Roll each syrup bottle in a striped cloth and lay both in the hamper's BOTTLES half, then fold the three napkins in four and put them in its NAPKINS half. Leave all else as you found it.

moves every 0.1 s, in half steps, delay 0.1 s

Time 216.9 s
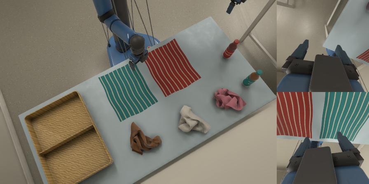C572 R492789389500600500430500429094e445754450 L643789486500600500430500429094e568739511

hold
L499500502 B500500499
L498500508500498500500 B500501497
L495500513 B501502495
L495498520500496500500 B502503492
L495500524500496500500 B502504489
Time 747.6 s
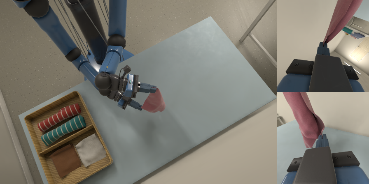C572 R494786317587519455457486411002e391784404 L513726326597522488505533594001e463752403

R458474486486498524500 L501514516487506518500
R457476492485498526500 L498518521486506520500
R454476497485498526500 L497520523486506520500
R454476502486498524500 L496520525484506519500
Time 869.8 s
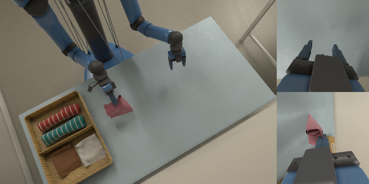C572 R460788326538562431530421446004e383786415 L551807392515595473404508474069e489783457

hold
hold
hold
hold
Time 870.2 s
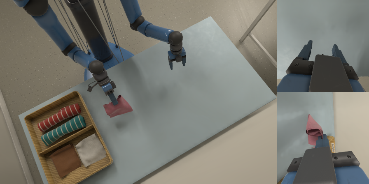C572 R459788326538562431530421446004e383786415 L551806392515595473404508474069e489783457

hold
hold
hold
hold
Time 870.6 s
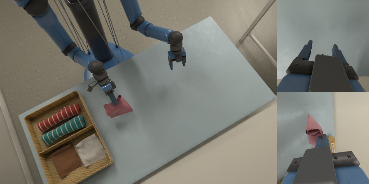C572 R459788326538562431530421446004e383786415 L551806392515595473404508474069e489783457

hold
R496484487502500501500
R491466473504500502500
R488452461504500502500
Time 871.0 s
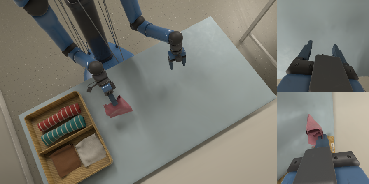C572 R459785324538562432530422446004e384786414 L551806392515595473404508474069e489783457

R485446450504500502500
R483446444505500503500
R480452445505500503500
R478466446504500502500
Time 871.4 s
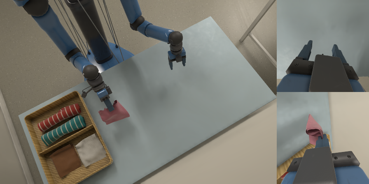C572 R456774313537565434532424443004e391783403 L551806392515595473404508474069e489783457

R475480447504500502500
R472486445
R470486444501500503500
R470486444501500503500
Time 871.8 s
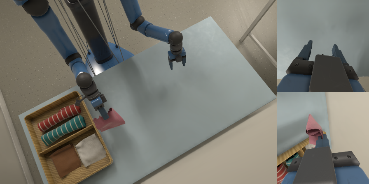C572 R449769299536567436533426441004e394779391 L551806392515595473404508474069e489783457

R468488444502500501500
R466490443502500501500
R466492443502500501500
R467492445502500501500
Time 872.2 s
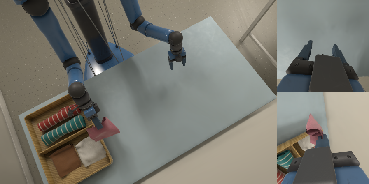C572 R442767286536569437534427440004e394775382 L551806392515595473404508474069e489783457

R466494447502502501500
R464498446502502501500
R463500444
R461502444502500501500
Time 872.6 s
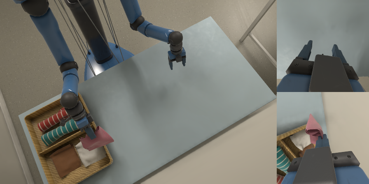C572 R434767274535570438534428439004e392770373 L551806392515595473404508474069e489783457

R459504444
R460504446
R464506451
R470506458
